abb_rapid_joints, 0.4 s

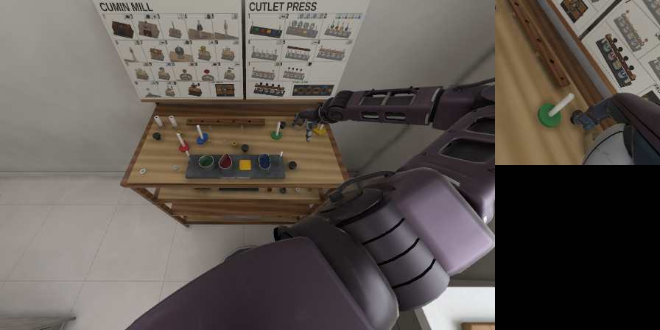R joints 16 100 -45 108 67 -27 36, 405 -446 140, -1 0 -100, 100 -9 -1, 79, tips 12 -7 104, 20 83 106, 5 86 105, -8 34 55, -18 33 50. Torso joints 762. Base. Head -30 57. Camera 110 -39 609, 47 -27 -84, -50 -87 0
MoveAbsJ [16.1,99.6,-44.6,107.9,67.1,-27.1,35.6], vmax, fine, tool0;
g_MoveTo 78.7;
Set_thumb [12.2,-7.1,104.2];
Set_index [19.6,82.7,106.3];
Set_middle [5.3,85.7,105.4];
Set_ring [-8.3,34.0,55.1];
Set_little [-18.0,32.7,49.9];
Set_torso [761.7];
Set_base [0.0,0.0,0.0];
Set_head [-29.8,57.3];

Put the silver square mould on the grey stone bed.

MoveAbsJ [20.3,88.2,-40.0,99.4,54.8,-43.5,51.8], vmax, fine, tool0;
g_MoveTo 78.8;
Set_thumb [12.2,-7.4,104.6];
Set_index [20.3,85.4,104.9];
Set_middle [5.3,85.9,105.4];
Set_ring [-8.3,34.1,55.2];
Set_little [-18.0,32.4,49.7];
Set_base [0.3,0.1,0.0];
